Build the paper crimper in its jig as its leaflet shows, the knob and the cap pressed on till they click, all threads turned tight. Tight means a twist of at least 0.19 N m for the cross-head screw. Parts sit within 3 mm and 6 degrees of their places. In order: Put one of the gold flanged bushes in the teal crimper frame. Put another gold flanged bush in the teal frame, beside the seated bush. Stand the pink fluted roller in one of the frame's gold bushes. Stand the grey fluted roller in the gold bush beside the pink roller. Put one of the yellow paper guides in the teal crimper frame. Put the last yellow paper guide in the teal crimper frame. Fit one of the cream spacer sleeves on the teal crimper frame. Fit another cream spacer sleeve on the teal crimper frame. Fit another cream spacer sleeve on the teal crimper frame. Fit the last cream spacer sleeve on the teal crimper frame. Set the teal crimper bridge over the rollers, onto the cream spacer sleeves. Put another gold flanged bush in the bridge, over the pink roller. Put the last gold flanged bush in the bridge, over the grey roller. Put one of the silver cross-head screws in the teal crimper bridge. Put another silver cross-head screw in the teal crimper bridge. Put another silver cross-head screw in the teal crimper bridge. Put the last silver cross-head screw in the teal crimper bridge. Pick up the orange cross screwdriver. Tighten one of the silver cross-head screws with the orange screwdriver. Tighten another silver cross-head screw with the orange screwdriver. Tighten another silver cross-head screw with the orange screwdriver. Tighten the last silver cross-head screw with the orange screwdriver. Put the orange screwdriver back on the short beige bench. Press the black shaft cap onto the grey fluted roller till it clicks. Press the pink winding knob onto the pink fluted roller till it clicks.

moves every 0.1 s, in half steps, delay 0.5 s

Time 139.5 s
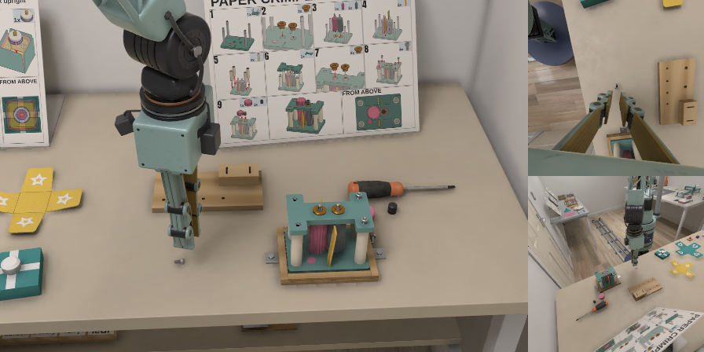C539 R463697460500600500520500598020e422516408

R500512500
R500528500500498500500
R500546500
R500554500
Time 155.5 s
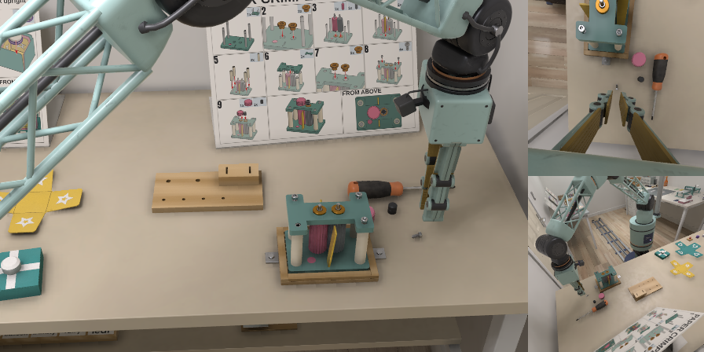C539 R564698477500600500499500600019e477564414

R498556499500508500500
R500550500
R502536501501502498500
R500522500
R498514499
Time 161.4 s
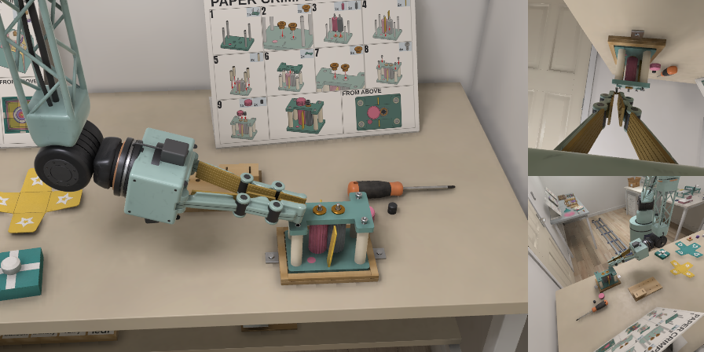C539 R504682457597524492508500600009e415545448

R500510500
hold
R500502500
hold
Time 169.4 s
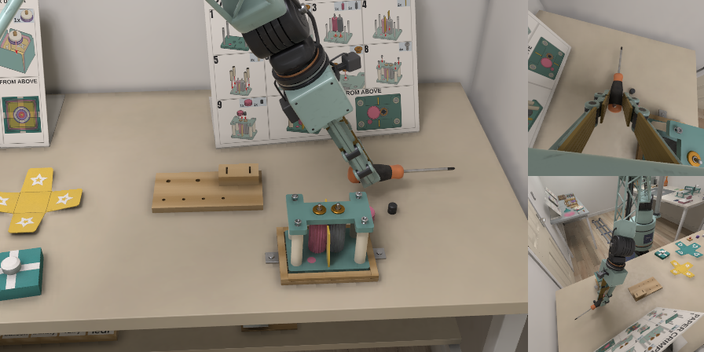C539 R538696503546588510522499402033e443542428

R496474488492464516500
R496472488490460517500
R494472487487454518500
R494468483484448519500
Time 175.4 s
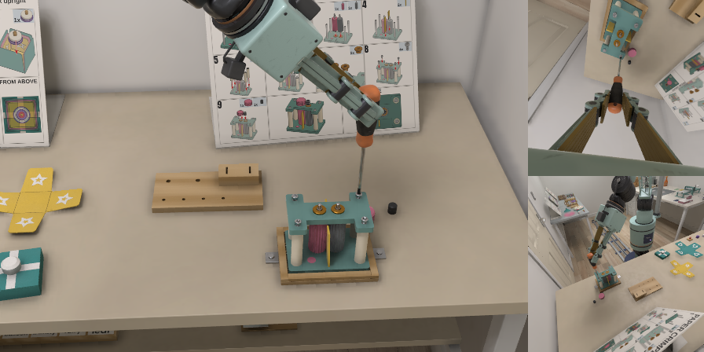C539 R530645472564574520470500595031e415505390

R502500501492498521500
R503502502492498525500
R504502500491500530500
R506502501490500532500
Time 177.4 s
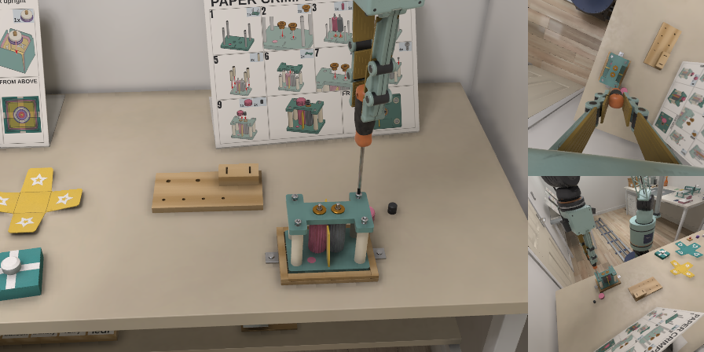C539 R533644474501600500476500597031e445525401

R500504496499588502500
R500504496499588502500
R499504497499588502500
R498504496499588502500
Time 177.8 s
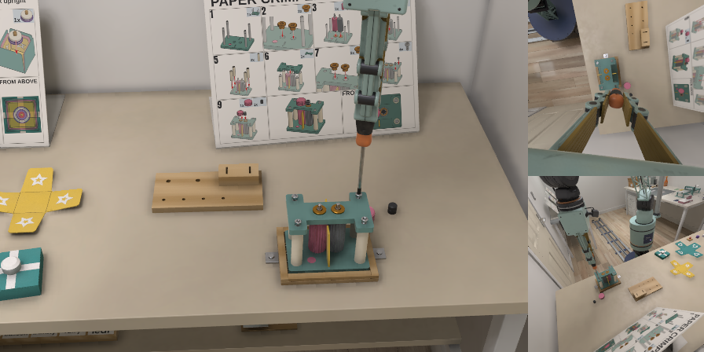C539 R533644474501600500537500593031e445525401

R498504496499588502500
R498504496498588503500
R498504499498588503500
R498504499498588503500
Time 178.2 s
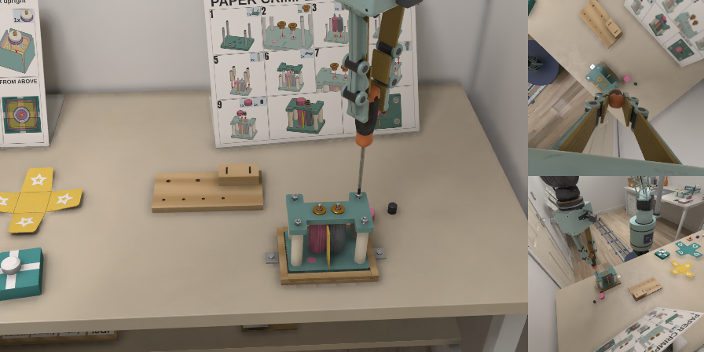C539 R533644473501600501584499554031e445525401

R497504498498588503500
R497504498500586504500
R498504499501560503500
hold
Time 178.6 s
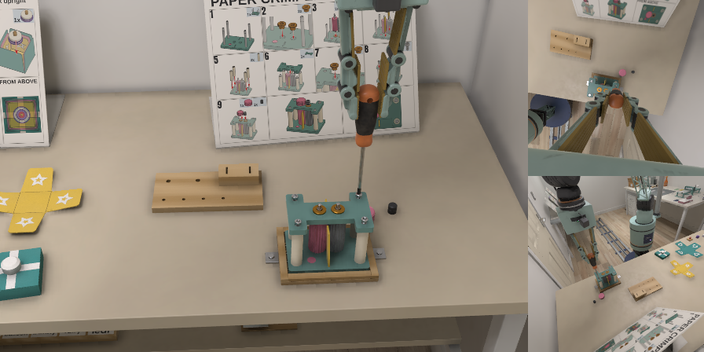C539 R532644473502600501600498495031e444524401

R501504498501506503500
hold
R501504498501502503500
R500504500501528503500
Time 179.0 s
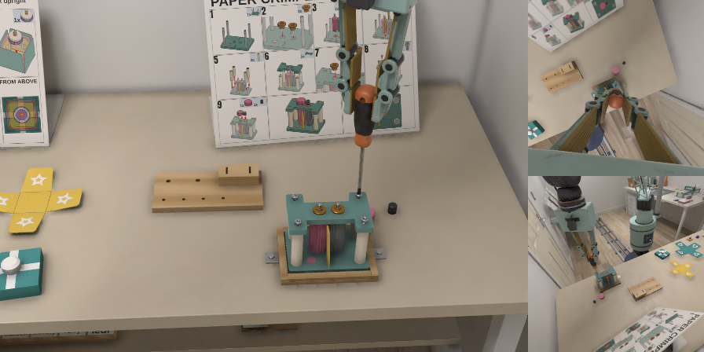C539 R532644473502600500582499443031e444524401

R502504501501560503500
R503504502501580503500
R503504502501586503500
R502504501502586501500
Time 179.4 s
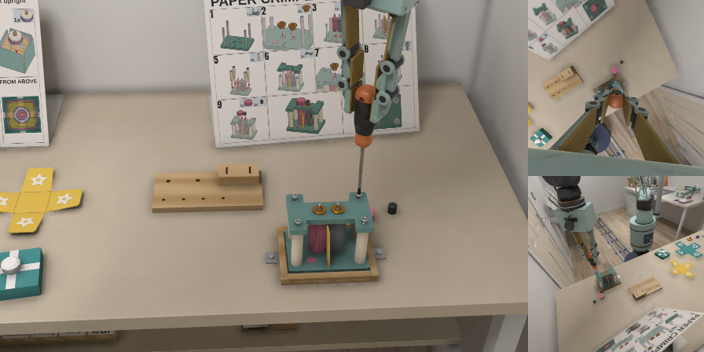C539 R532644473501600500581499441031e445524401

R500504500500586500500
R500504500500586500500
R500504500500586500500
R501504498502586501500
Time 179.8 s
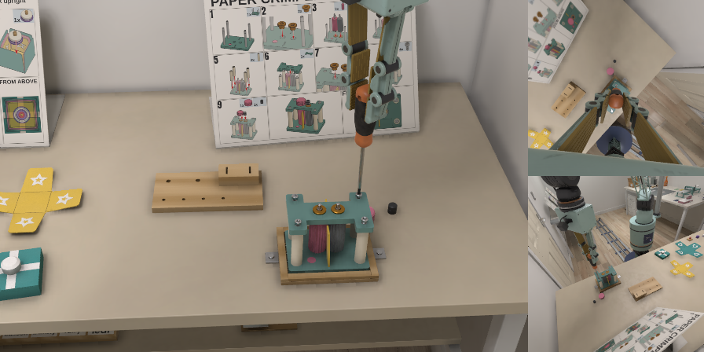C539 R532644473500600499543499410031e445525402

R501506498500586500500
R502506501499586502500
R502506501500586500500
R500506500500586500500
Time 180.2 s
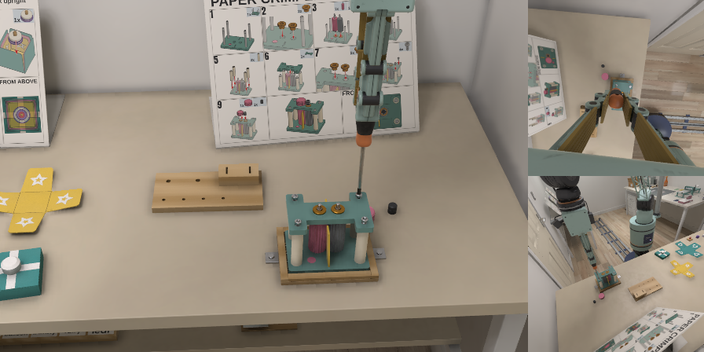C539 R532644474500600499484499401031e445525402

R501506498500586500500
R503506499499586502500
R503506499499586502500
R501506498499586502500
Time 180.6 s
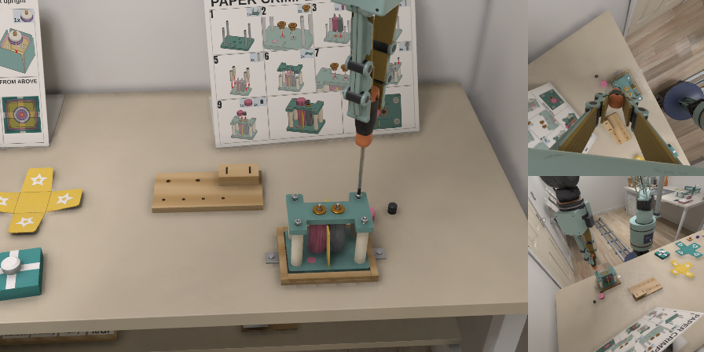C539 R532644474501600500430500428031e445525402

R501506498500586500500
R501506498500586500500
R503506499501586503500
R501506498501580503500
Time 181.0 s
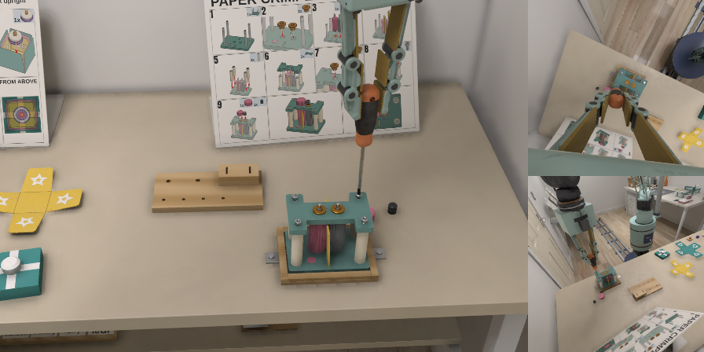C539 R533644474501600500402501481031e445525402

R500506500501552503500
hold
R500506500501504503500
hold
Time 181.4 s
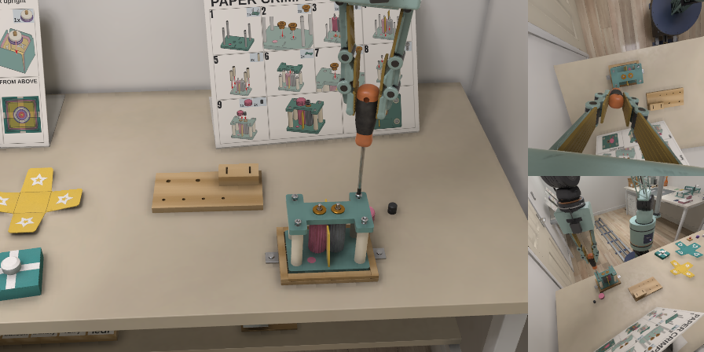C539 R533644474501600500409501541031e445525402

R501504498
R503498499501500503500
R503494499501494503500
R501492498502466501500
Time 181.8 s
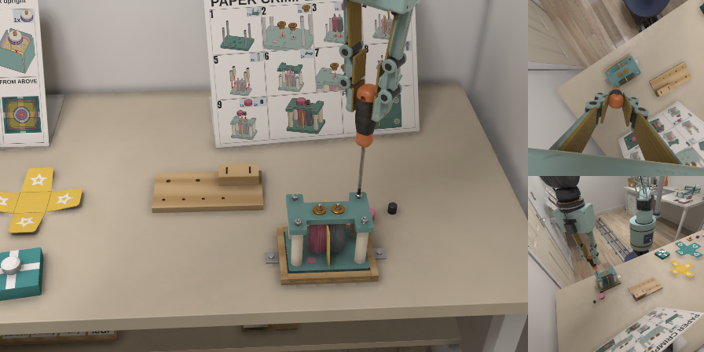C539 R533644474501600499420501560031e445526402

R500494500502434501500
R500498500500418500500
R500500500498416499500
R498500499498416499500
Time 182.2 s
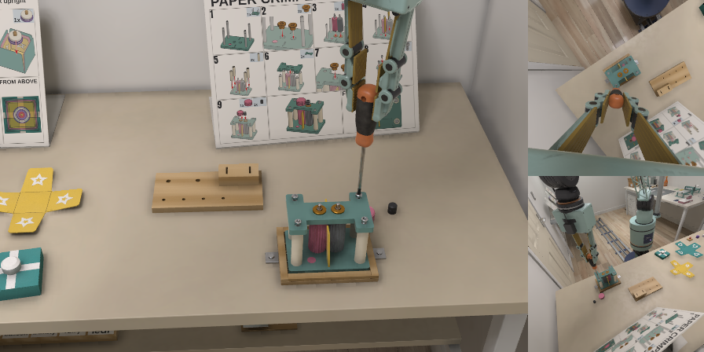C539 R533644474500600499419501559031e446526402

R497498501500416500500
R499498502500416500500
R500500500500414500500
R498500499500414500500
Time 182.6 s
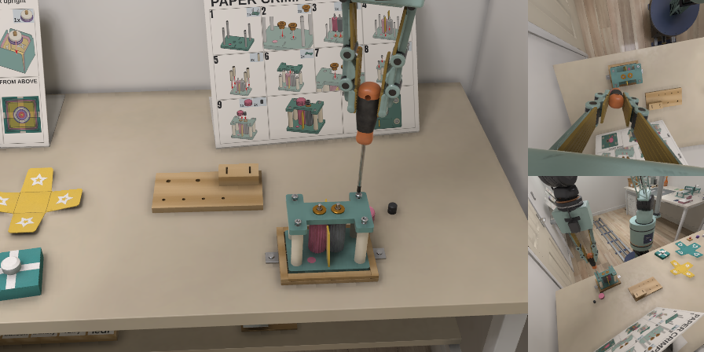C539 R533643474500600500401500511031e446526402

R498500499500414500500
R498498499500416500500
R499500497499416502500
R499500497499416502500
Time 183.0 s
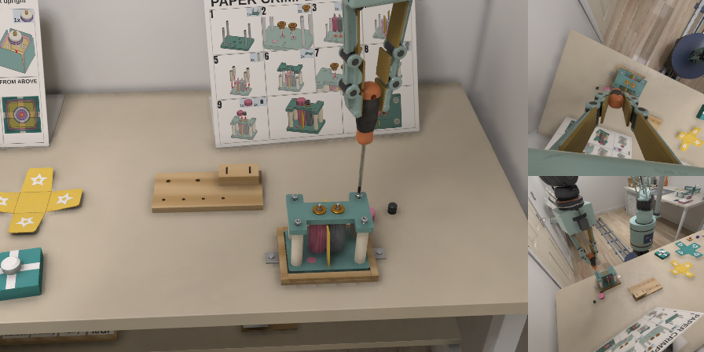C539 R533643474500600500412500452031e445525402

R499500497500414500500
R498500499500414500500
R500500500500416500500
R501500498500416500500
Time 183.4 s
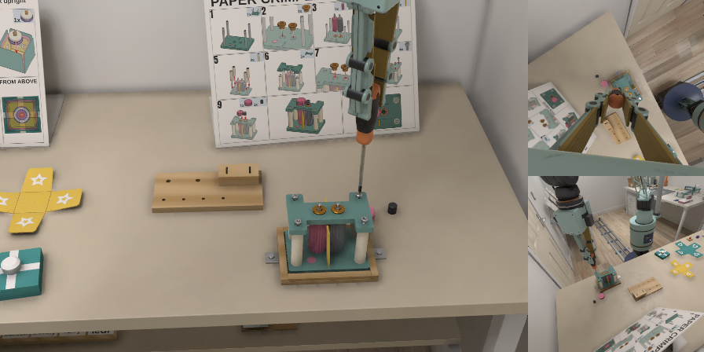C539 R532643474500600500456500410031e445525401

R501498498500414500500
R501498498500414500500
R501500498500416500500
R501500498500416500500
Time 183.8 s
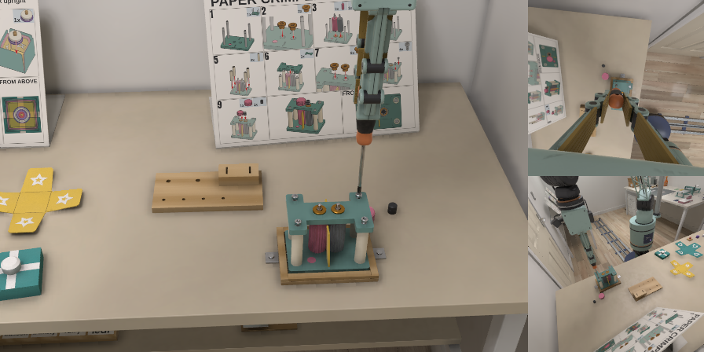C539 R532643474500600500516500401031e445525401

R501500498500414500500
R501500498500414500500
R501500498500414500500
R502498501500416500500
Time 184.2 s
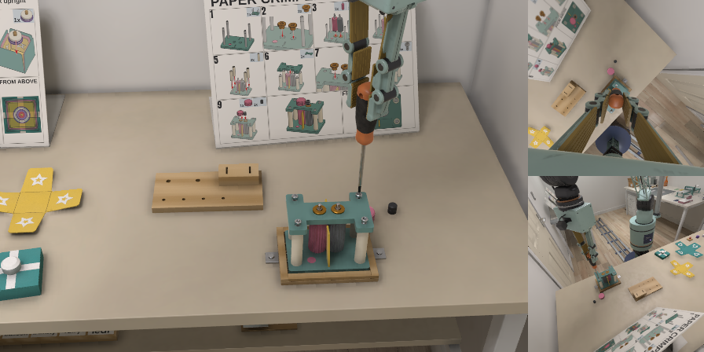C539 R533643473500600500570500429031e445525401

R502498501500416500500
R502500501500414500500
R500500500500414500500
R502500501500416500500
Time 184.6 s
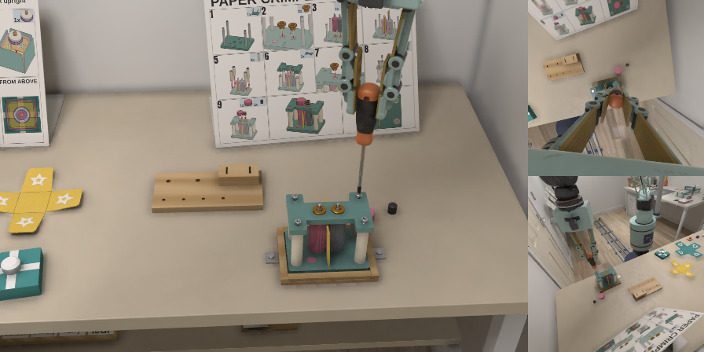C539 R533643473500600500598500482031e445525401

R502502501500422500500
R502508501500440500500
R500512500
R500508500500524500500
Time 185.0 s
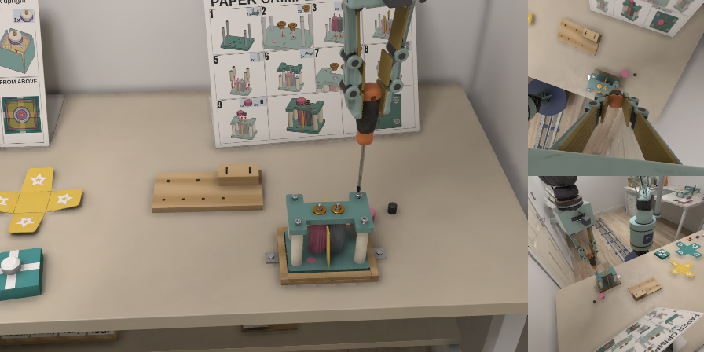C539 R533643473500600500591500542031e446525401

R498506499500566500500
R498506499500584500500
R498506499500586500500
R498506499500586500500
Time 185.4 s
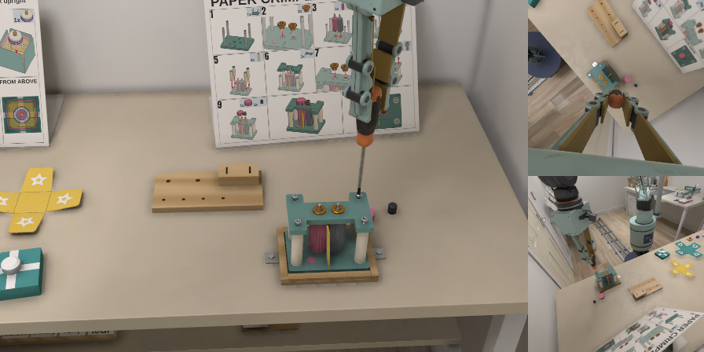C539 R533644473500600500565500576031e446526401

R499506502500586500500
R497506501500586500500
R499506502500586500500
R498506499502586501500
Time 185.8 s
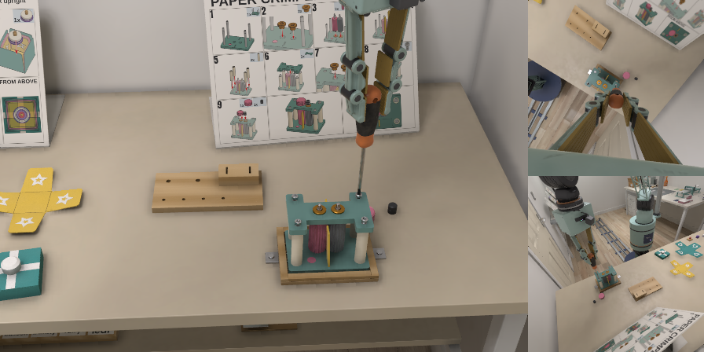C539 R533644473500600500594500534031e446525401

R500506500503586499500
R499506502502586501500
R499506502500586500500
R499506502500586500500
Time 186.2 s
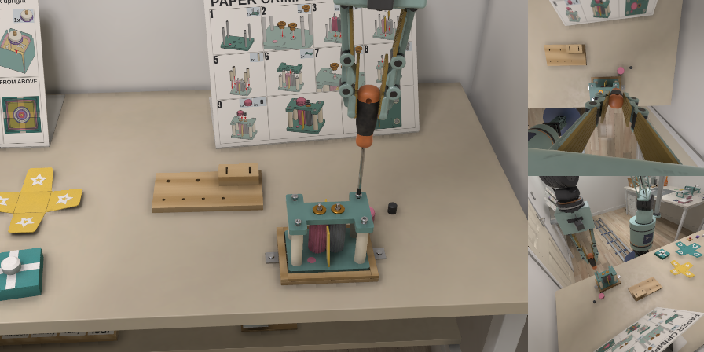C539 R533644473500600499597499474031e446525402

R499506502501586498500
R499506502502586501500
R501506503502586501500
R501506503500584500500
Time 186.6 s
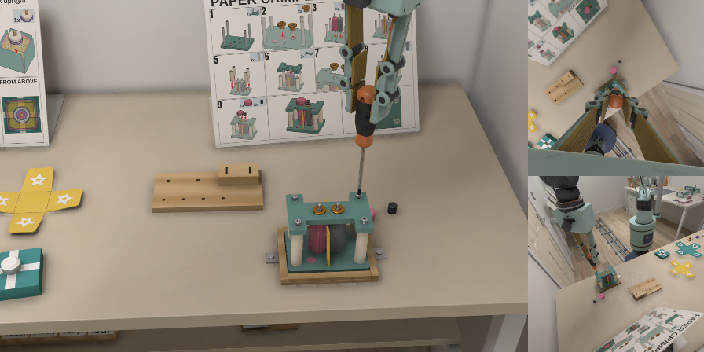C539 R533644473500600499565499424031e446525402

R501506503500586500500
R501506503501586498500
R500506500503586499500
R502506501503586499500
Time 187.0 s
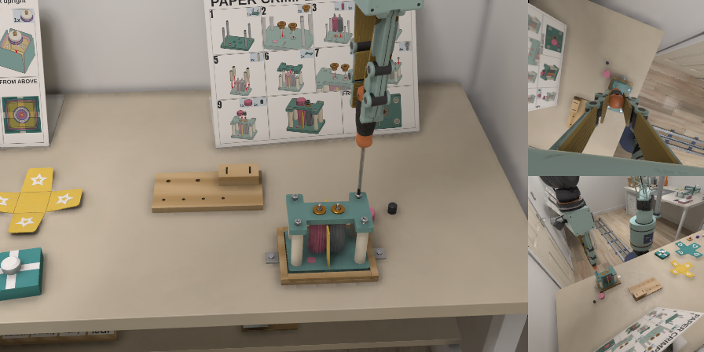C539 R532644473500600499510499400031e446525402

R502506501502586501500
R501506503500586500500
R501506503501586498500
R502506501501586498500
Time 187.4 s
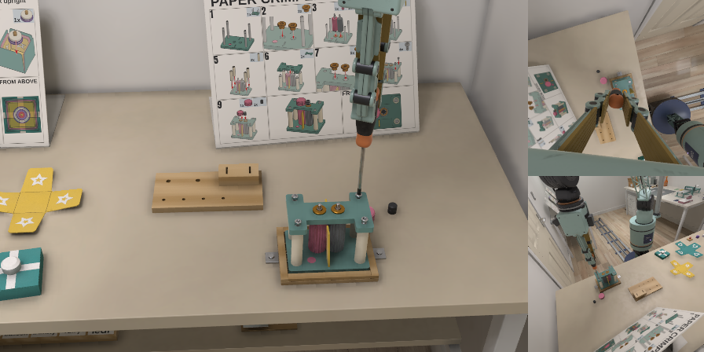C539 R532644474500600499452500412031e446526402

R503506499503586499500
R503506499502586501500
R502506501500586500500
R502506501500586500500
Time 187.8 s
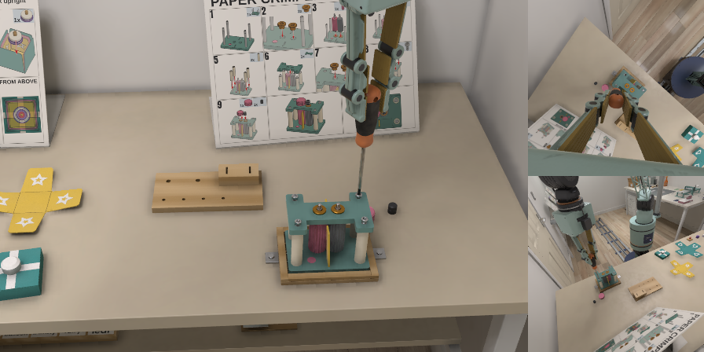C539 R533644474500600499411500455031e446526402

R500506500501586498500
R501506498501578498500
R500506500500548500500
R502506501500520500500
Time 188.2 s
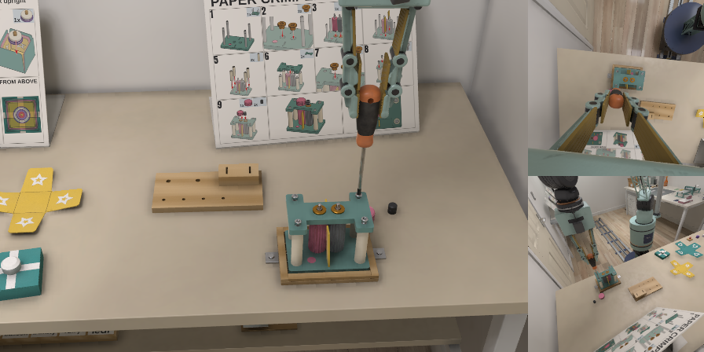C539 R533644474500600500401500514031e446526402

hold
hold
R500500500
R500494500500494500500
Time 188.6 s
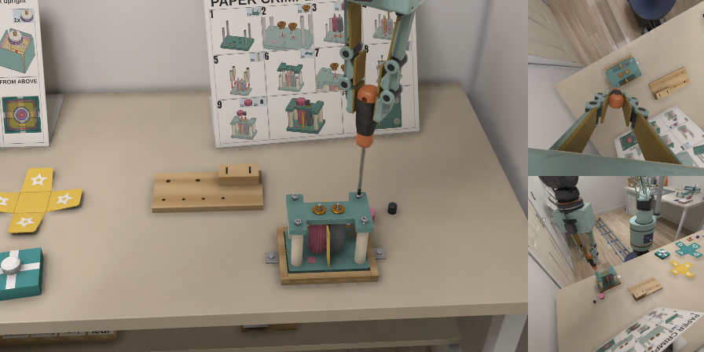C539 R533644474500600500420500560031e446526402

R500492500500466500500
R500494500500434500500
R499500502500418500500
R499500502500414500500
R498500499500414500500
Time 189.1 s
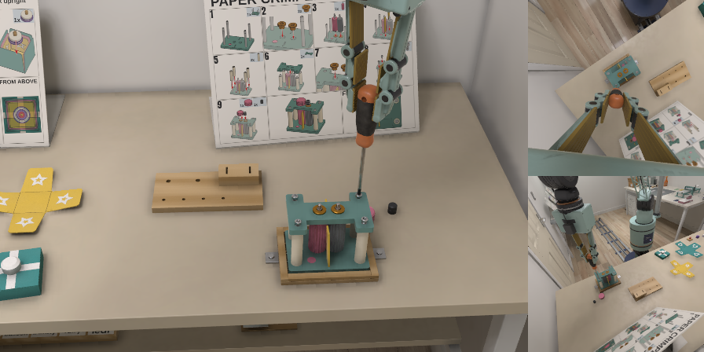C539 R533644474500600499421500561031e446526402

R498498499500416500500
R498500499500416500500
R500500500499414502500
R500500500499414502500
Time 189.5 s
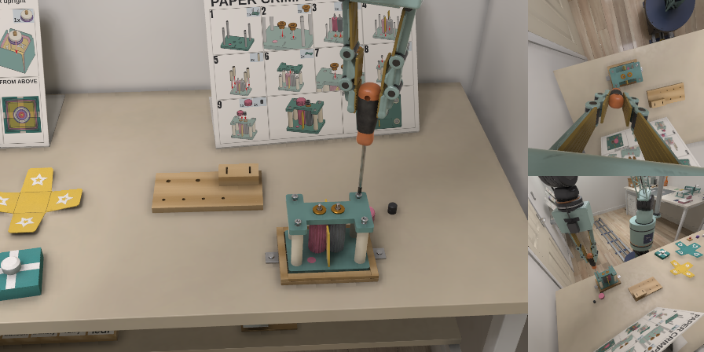C539 R533644474500600500402500519031e446526402

R498500499499416502500
R498498499500416500500
R498500499500414500500
R498500499500416500500
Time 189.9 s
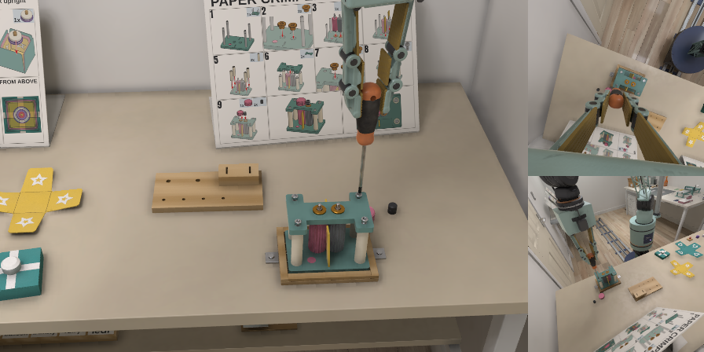C539 R533643474501600500409500459031e446525402

R498500499500416500500
R500498500500414500500
R501498498500414500500
R501500498499416502500
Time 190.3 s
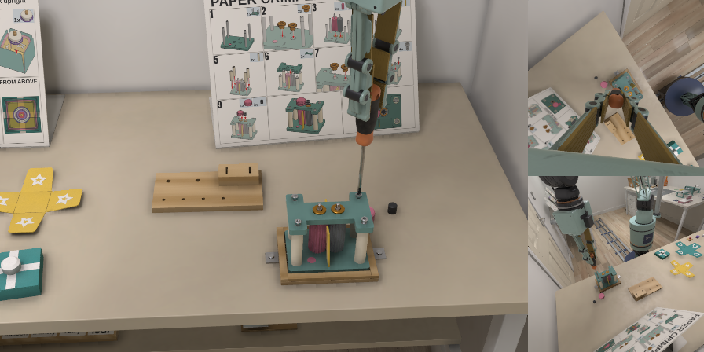C539 R533643474500600500449500414031e446525402

R499500497499416502500
R500500500500416500500
R501500498500414500500
R501500498500414500500
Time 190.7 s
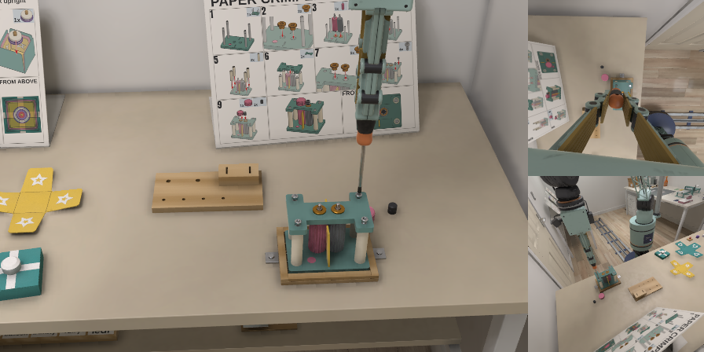C539 R533643474501600500509500400031e445525401

R501500498500416500500
R501498498500416500500
R501498498500416500500
R500500500500414500500
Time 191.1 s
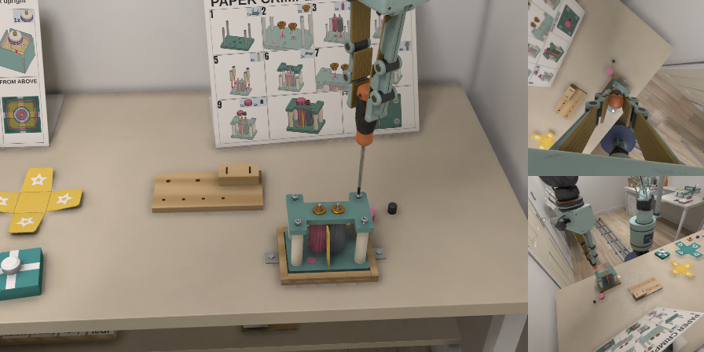C539 R533643473500600500564500423031e445525401

R500500500500414500500
R502500501500414500500
R502500501500416500500
R502500501500416500500
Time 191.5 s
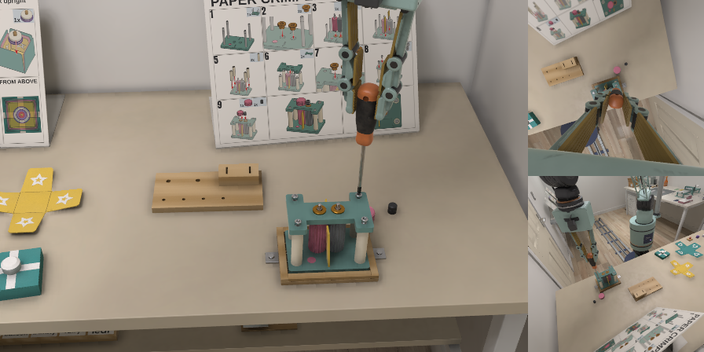C539 R533643473500600500597500474031e445525401

R503502499500422500500
R503508499500438500500
R500512500500472500500
R499508502500524500500
